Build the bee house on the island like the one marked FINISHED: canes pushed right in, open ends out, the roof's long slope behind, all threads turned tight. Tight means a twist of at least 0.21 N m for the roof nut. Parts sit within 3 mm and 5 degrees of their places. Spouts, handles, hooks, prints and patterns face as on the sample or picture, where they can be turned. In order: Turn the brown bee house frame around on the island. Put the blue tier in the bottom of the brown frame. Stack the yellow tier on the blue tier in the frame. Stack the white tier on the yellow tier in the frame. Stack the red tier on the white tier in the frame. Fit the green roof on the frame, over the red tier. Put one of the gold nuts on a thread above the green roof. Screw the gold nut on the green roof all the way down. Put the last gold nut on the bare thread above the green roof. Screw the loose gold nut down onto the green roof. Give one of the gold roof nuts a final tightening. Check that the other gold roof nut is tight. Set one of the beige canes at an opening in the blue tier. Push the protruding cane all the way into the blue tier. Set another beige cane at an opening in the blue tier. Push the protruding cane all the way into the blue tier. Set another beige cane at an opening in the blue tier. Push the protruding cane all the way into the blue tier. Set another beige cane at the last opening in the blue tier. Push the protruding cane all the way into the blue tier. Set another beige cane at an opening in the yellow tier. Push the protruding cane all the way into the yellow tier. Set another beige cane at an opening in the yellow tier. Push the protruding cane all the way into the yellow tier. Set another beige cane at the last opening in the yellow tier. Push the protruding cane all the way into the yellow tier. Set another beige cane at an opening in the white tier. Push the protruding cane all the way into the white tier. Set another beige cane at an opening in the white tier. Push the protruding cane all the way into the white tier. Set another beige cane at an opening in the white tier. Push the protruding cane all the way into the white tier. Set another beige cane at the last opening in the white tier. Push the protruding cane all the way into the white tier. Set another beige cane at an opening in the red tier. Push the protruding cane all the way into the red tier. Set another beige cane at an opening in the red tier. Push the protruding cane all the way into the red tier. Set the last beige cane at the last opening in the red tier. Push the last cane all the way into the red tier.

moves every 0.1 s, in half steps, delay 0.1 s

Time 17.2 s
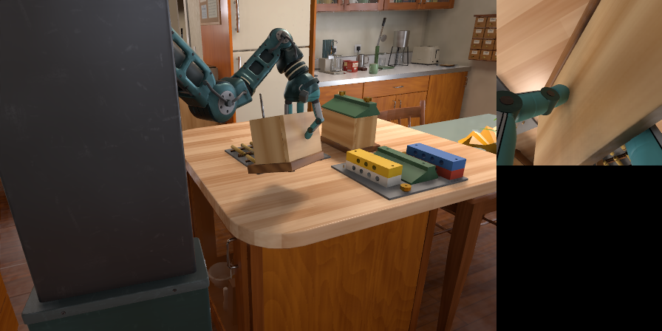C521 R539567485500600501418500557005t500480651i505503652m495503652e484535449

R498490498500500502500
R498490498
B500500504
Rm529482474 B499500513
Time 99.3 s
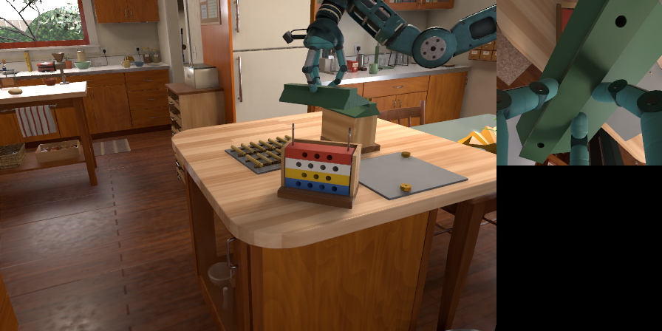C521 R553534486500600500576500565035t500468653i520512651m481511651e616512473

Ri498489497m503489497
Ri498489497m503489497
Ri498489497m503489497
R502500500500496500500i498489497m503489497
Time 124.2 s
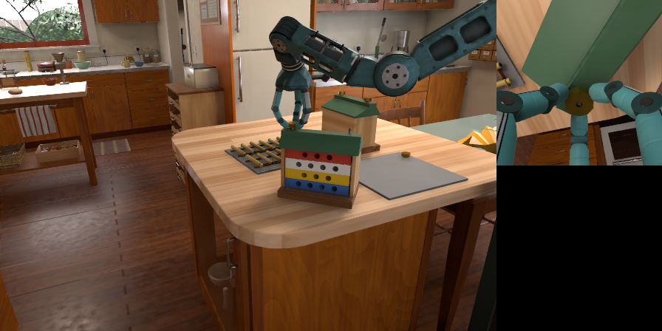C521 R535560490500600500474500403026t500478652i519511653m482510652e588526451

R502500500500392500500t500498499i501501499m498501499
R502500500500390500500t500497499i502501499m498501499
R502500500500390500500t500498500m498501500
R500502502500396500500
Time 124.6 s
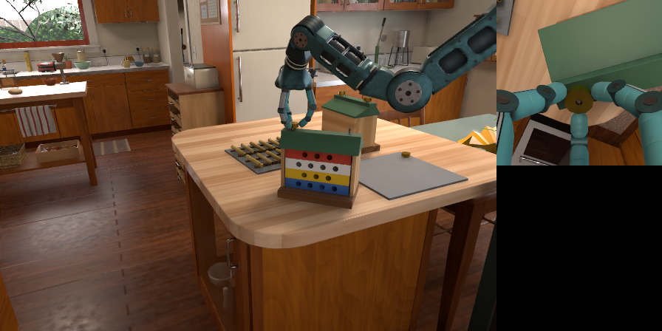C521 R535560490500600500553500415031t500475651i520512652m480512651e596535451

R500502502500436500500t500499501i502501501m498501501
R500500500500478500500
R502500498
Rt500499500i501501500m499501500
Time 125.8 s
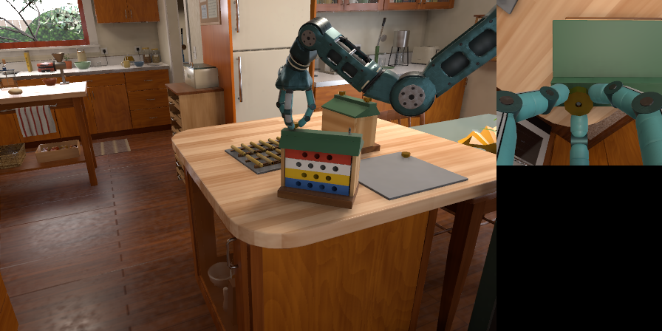C521 R535560490500600500543500410024t500480651i517510652m482510652e595534451

R498498500500612500500t500513494i484490491m517490491
R498498500500610500500t500514493i482490490m519489490
R500498500502602500500t500515493i481489489m519488489
R500498502502564500500i482489489m519489489
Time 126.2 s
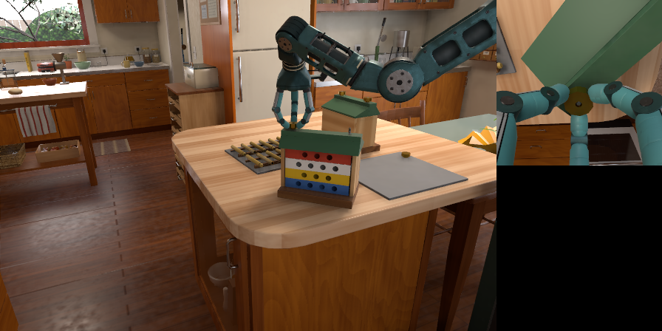C521 R535561490500600500464500407023t500480651i516509651m482510651e587525451

R500498502500524500500i482490490m518489490
R500498502500504500500t500509496i489493494m512493494
Rt500511495i487492493m514491493
R500498502500498500500t500507497i491495496m509494496
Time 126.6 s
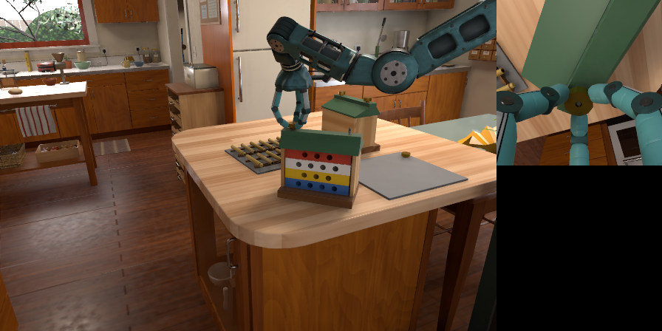C521 R535561490501600501454501411024t500480651i517510651m482510652e585523452

R500498502500492500500t500502499i497498499m503498499
R500496500500478500500t500499500i500500499m500500499
R500498500500442500500t500499500i501500500m499501500
R500500500498408500500t500498500m499501500
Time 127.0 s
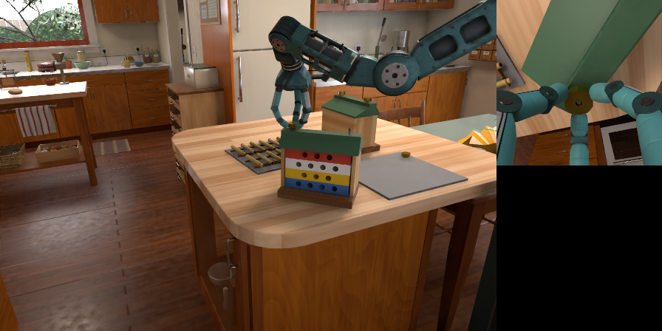C521 R535560490501600500474501403027t500478652i519511652m482511651e587526451

R502500500498392500500t500498500i501501500m497501500
R502500500500390502500
R502500500500390500500
R500500500500398500500t500499500i502501500m499501500
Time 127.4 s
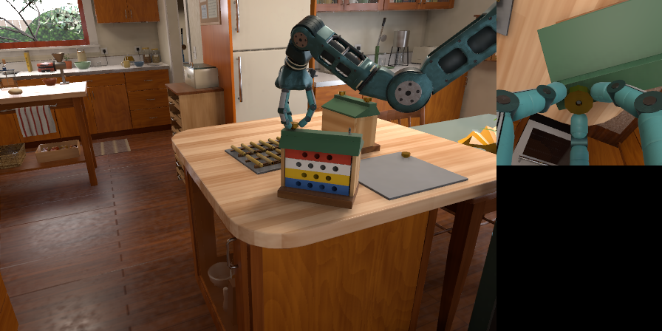C521 R535560490501600500553500415031t500476652i520511652m479512651e596535451

R500500502500436500500t500498500i502501500m499501501
R500500502500476502500i502501500
hold
Ri501501500m499501500
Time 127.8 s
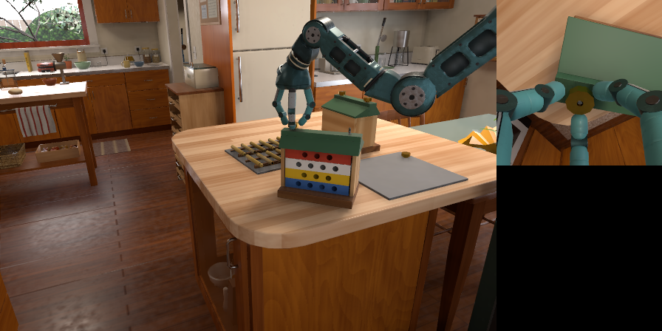C521 R535560491500600500575500434034t500474652i522513652m478513652e598536453

hold
hold
R502502498
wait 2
R500500500
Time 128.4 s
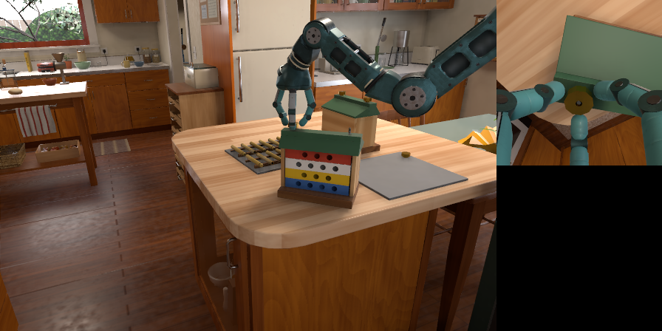C521 R535560490500600500575500434036t500474652i522513652m477513652e599537453

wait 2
R500502500500504498500t500504500i496498500m504498500
R500502500500508500500
R500500500500510500500
R502500498500516500500t500499500i499500500m501499500
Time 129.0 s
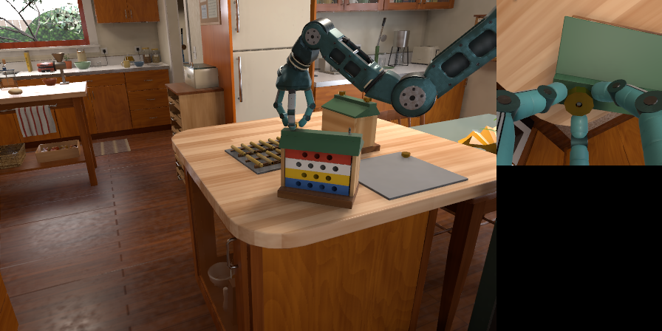C521 R535561490500600500571500430029t500478652i519511652m480511652e598536452

R500500498500550500500t500506497i492495496m508495496
R500500498500588500500t500513494i483490491m516490491
R500500500500608500500t500515494i482490490m517490490
R498498500502612500500t500516493i481489489m519489489
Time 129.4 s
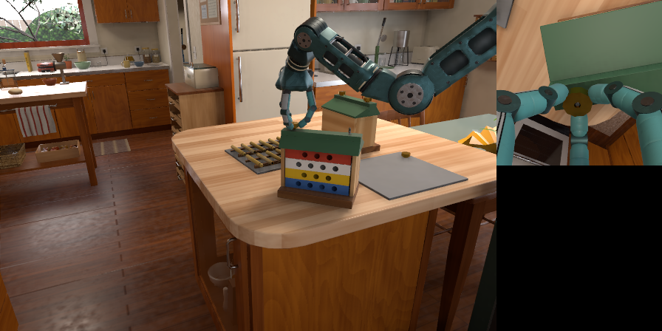C521 R535561490500600499523499403023t500479651i516509651m483510651e593533450

R498498500502610500500t500518492i479488487m522487487
R500498502502604500500t500520490i477486485m524486485
R500498502502564500500t500522488i475485482m526485482
R502498502500524500500t500522489i475486483m525485483
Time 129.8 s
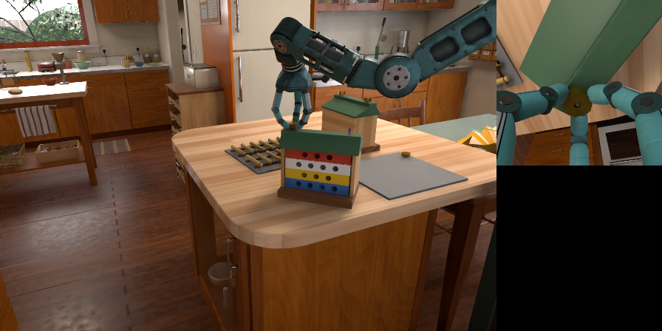C521 R535561490500600501456501410022t500479651i516509651m484509651e586524451

Rt500521489i476486484m524486484
hold
R502496502500496500500t500516492i482489489m519489489
R502496502500490500500t500505498i494496497m507496497
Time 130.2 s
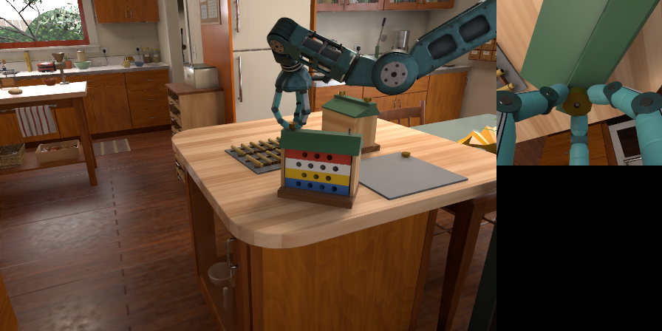C521 R535561490500600501454501411022t500479651i516509651m484510651e585523451

R502496502500478500500t500499500i501500500m499500500
R502496502498442500500t500499500
R502498502498408500500t500498500i501501500m499501500
R502498502500392500500
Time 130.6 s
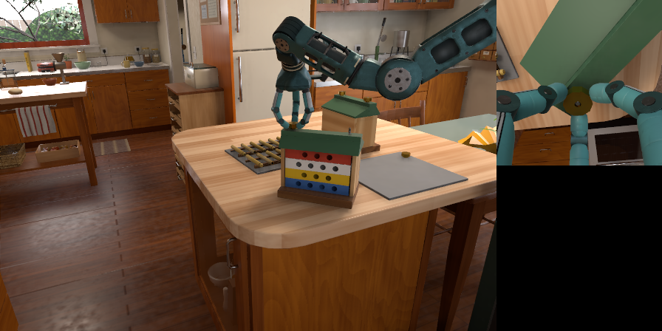C521 R535560490501600500493500400027t500477652i518510651m481511651e590529450

R500500500500388502500i500500499
R500502500500388500500m500500499
R500500500500396500500t500501500
R500500502500436502500
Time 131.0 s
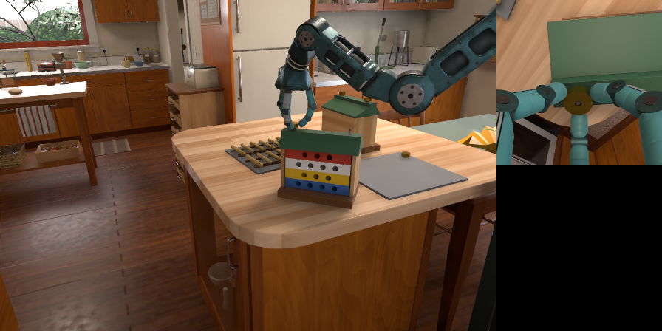C521 R535560490501600501568500426029t500476652i519511651m481511651e598536452

R500500502500478502500
hold
R500500498500500500500
Rt500501501i501501502m500500502
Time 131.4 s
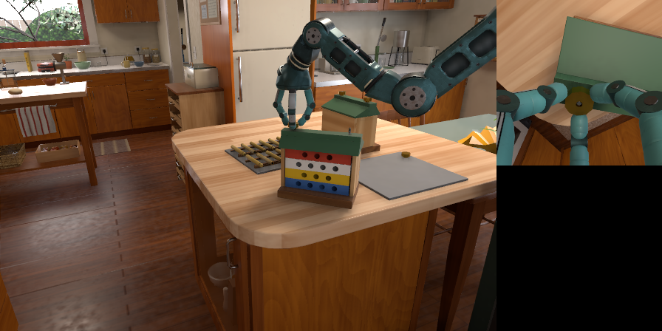C521 R535560490500600501575500434028t500477652i519511651m480511651e599536453

R502502498500504500500t500503501i503502502m501499502
R502502500500508500500
R500502500500510500500t500504498i495497498m505497498
R500502498498516500500t500512494i484491492m515491492
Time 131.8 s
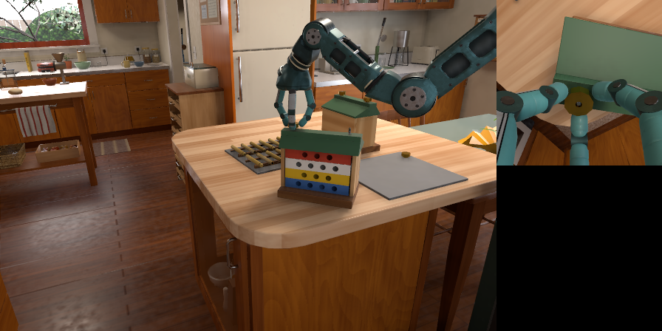C521 R535561490500600501572501430028t500478653i520512652m481511653e598537452

R502502498498552498500t500517491i478487487m521488487
R502500498500590500500t500513494i485491492m515491491
R502498498502608500500t500513494i485491492m516491491
R502498498502612500500t500516492i482490490m519489489
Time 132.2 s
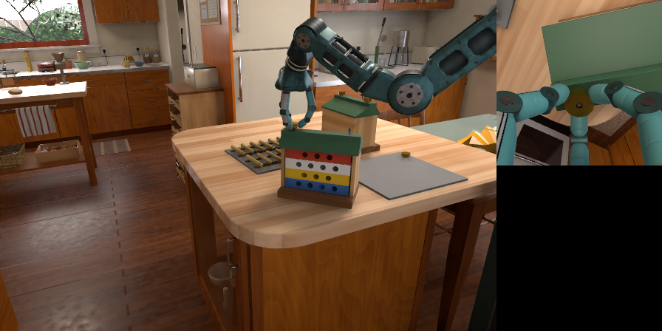C521 R535561490500600500523500403023t500480651i517510651m483510651e594533450

R500498498500612500500t500518491i480488488m521487487
R500498498500604500500
R500498498502566498500
Rm521487487
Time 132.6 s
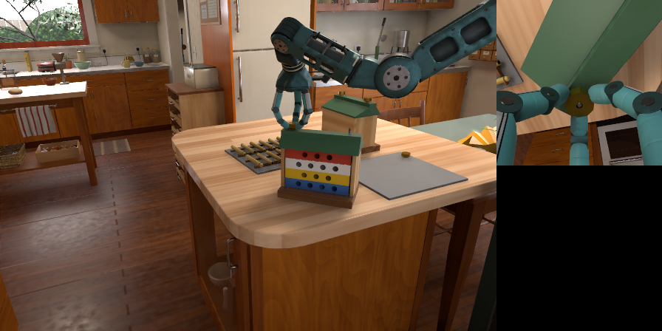C521 R535561490500600501456501410023t500480651i517510650m483510651e586524451

Rt500515493i483490490m518489489
R502496500500500500500t500511495i487492493m513491492
Ri487492493m513491492
Rt500509496i490494495m510493494
R500496498500492500500t500503499i496498499m504497499
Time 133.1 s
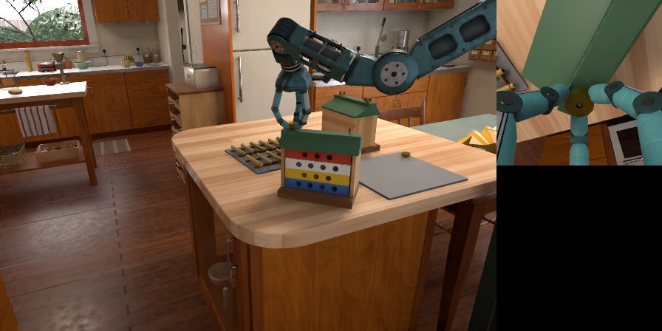C521 R535561490501600501454501411024t500480651i517510651m483510651e585523451

R500496498500478500500t500499500i501500500m500500501
R500496498498442500500t500499500m499500500
R502498498498408500500t500499499i501501499m499501499
R502500500500394500500t500499499i501501499m499501499
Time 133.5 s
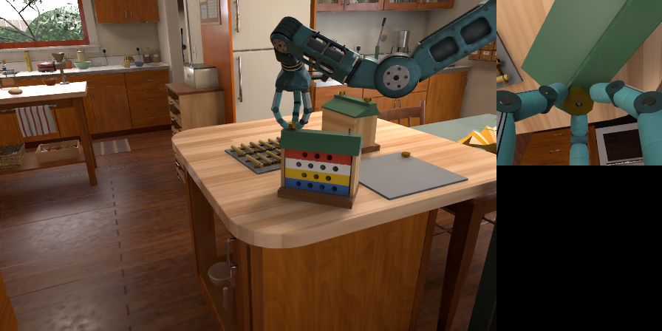C521 R535560490501600500484500401027t500478652i519511651m481511652e590529450

R502500500500390500500
R502500500500388500500t500499500
R500502502500398500500
R500502502500436500500
